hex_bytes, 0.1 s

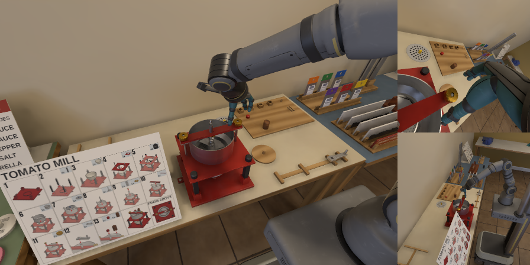R 106 374 475, 0 100 0, 67 0 74, 81, tips 13 -10 103, 17 88 105, 3 87 105. Base. Camera 1409, -4 68 73, 100 6 0

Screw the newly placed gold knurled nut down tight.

8097FF80380B8086AB1C98008568037FF7B98077FF7B2801800800800
